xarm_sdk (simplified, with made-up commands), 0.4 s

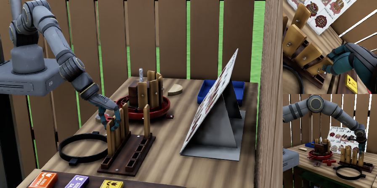R 543 -355 122, 2 -2 -100, 100 -3 2, 9, tips 13 28 104, 20 49 106, 6 50 105. Base. Camera 979 -1475 670, -26 90 -35, 96 27 -4
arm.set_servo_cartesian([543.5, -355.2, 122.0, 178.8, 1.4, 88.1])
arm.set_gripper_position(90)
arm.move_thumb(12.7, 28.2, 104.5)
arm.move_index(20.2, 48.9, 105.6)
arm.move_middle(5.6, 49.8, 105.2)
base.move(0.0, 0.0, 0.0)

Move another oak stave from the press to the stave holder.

arm.set_servo_cartesian([543.4, -355.2, 122.2, 178.8, 1.4, 88.1])
arm.set_gripper_position(173)
arm.move_thumb(12.5, 23.3, 104.7)
arm.move_index(20.3, 54.4, 105.5)
arm.move_middle(5.6, 54.8, 105.2)
base.move(0.1, 0.1, 0.0)
